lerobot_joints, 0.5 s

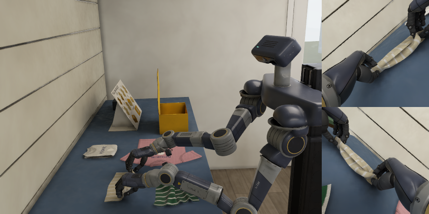R joints -47 73 101 82 -3 -54 -89, 668 -108 26, 47 15 -87, 83 26 50, 0, tips 16 40 123, 21 55 125, 4 54 125, -12 49 122, -28 51 109. L joints 13 35 -31 78 17 -41 1, 681 80 24, 47 -16 -87, -83 27 -49, 1, tips 16 -42 122, 21 -58 125, 4 -58 125, -13 -54 122, -28 -55 109. Torso joints 478. Base. Camera 487 1208 728, 2 -96 -29, -100 -1 -4
{"right_j1.pos": -47.5, "right_j2.pos": 72.6, "right_j3.pos": 101.1, "right_j4.pos": 82.4, "right_j5.pos": -3.2, "right_j6.pos": -53.7, "right_j7.pos": -89.4, "right_grip.pos": 0, "right_thumb_x.pos": 15.7, "right_thumb_y.pos": 40.3, "right_thumb_z.pos": 123.0, "right_index_x.pos": 21.2, "right_index_y.pos": 54.7, "right_index_z.pos": 125.4, "right_middle_x.pos": 3.6, "right_middle_y.pos": 53.8, "right_middle_z.pos": 124.6, "right_ring_x.pos": -12.2, "right_ring_y.pos": 48.9, "right_ring_z.pos": 121.9, "right_little_x.pos": -27.6, "right_little_y.pos": 51.1, "right_little_z.pos": 109.4, "left_j1.pos": 12.8, "left_j2.pos": 34.5, "left_j3.pos": -31.1, "left_j4.pos": 77.9, "left_j5.pos": 17.0, "left_j6.pos": -40.9, "left_j7.pos": 1.2, "left_grip.pos": 1, "left_thumb_x.pos": 15.8, "left_thumb_y.pos": -42.3, "left_thumb_z.pos": 121.9, "left_index_x.pos": 20.8, "left_index_y.pos": -57.8, "left_index_z.pos": 124.6, "left_middle_x.pos": 3.7, "left_middle_y.pos": -58.1, "left_middle_z.pos": 124.8, "left_ring_x.pos": -12.6, "left_ring_y.pos": -54.0, "left_ring_z.pos": 121.7, "left_little_x.pos": -27.8, "left_little_y.pos": -55.4, "left_little_z.pos": 108.8, "t1.pos": 477.6, "forward.pos": 0.0, "left.pos": 0.0, "turn_left.pos": 0.0}

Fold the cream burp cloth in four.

{"right_j1.pos": -47.0, "right_j2.pos": 75.1, "right_j3.pos": 101.3, "right_j4.pos": 82.2, "right_j5.pos": -10.0, "right_j6.pos": -53.6, "right_j7.pos": -86.7, "right_grip.pos": 2, "right_thumb_x.pos": 14.7, "right_thumb_y.pos": 36.3, "right_thumb_z.pos": 124.0, "right_index_x.pos": 21.0, "right_index_y.pos": 57.7, "right_index_z.pos": 125.3, "right_middle_x.pos": 3.7, "right_middle_y.pos": 57.9, "right_middle_z.pos": 125.6, "right_ring_x.pos": -12.2, "right_ring_y.pos": 57.0, "right_ring_z.pos": 121.9, "right_little_x.pos": -27.6, "right_little_y.pos": 59.3, "right_little_z.pos": 109.4, "left_j1.pos": 12.4, "left_j2.pos": 36.2, "left_j3.pos": -31.0, "left_j4.pos": 77.8, "left_j5.pos": 17.3, "left_j6.pos": -45.6, "left_j7.pos": 2.0, "left_grip.pos": 0, "left_thumb_x.pos": 15.8, "left_thumb_y.pos": -44.3, "left_thumb_z.pos": 120.9, "left_index_x.pos": 20.4, "left_index_y.pos": -53.2, "left_index_z.pos": 123.2, "left_middle_x.pos": 3.9, "left_middle_y.pos": -56.1, "left_middle_z.pos": 123.7, "left_ring_x.pos": -12.6, "left_ring_y.pos": -54.6, "left_ring_z.pos": 121.7, "left_little_x.pos": -27.8, "left_little_y.pos": -57.4, "left_little_z.pos": 108.8, "t1.pos": 477.5, "forward.pos": -0.1, "left.pos": -0.1, "turn_left.pos": 0.0}
